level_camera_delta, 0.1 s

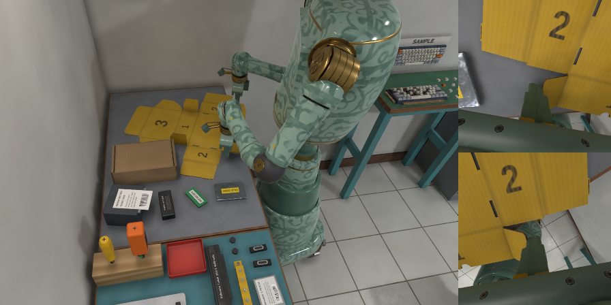R 92 937 1229, 0 100 2, 14 -2 99, 0. L 45 941 900, 0 100 -1, 15 1 99, 0. Base. Camera 990, 4 72 69, 100 -6 0

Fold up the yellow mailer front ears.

R497492478493500500500 L503492523506499499505 B500500500
